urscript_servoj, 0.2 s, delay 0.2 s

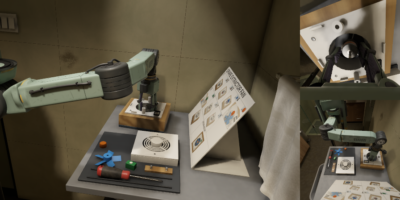R joints 22 104 -92 88 -76 88 17, 745 215 53, 0 0 -100, 74 -67 0, 52. Torso joints 580. Base. Camera 496 -749 522, 24 89 -39, 97 -23 7
servoj([0.3827, 1.8123, -1.6139, 1.5351, -1.3297, 1.5392, 0.3029])
rq_move(145)
set_torso([0.580])
set_base([0.000, 0.000, 0.0000])

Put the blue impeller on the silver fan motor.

servoj([0.3960, 1.9002, -1.5318, 1.5006, -1.2462, 1.6308, 0.2902])
rq_move(162)
set_base([0.000, 0.000, 0.0001])
